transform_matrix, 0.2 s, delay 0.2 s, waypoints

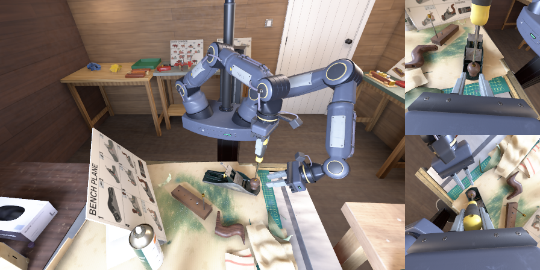R 436 242 231, 0 -1 -100, 94 -34 1, 32. L 437 297 80, 0 -82 -57, -100 0 0, 30. Base. Camera 971 238 670, -75 -30 -59, -34 94 -5
right matrix: 0.342 0.940 0.004 0.436 0.940 -0.342 -0.011 0.242 -0.009 0.007 -1.000 0.231; gripper: 0.032
left matrix: -0.005 -1.000 0.000 0.437 -0.571 0.003 -0.821 0.297 0.821 -0.004 -0.571 0.080; gripper: 0.030
base: 0.000 0.000 0.000

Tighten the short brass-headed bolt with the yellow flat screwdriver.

right matrix: 0.958 0.286 -0.005 0.435 0.286 -0.958 0.001 0.242 -0.004 -0.002 -1.000 0.228; gripper: 0.000
left matrix: -0.004 -1.000 0.000 0.437 -0.571 0.003 -0.821 0.298 0.821 -0.003 -0.571 0.080
base: 0.000 0.000 0.001
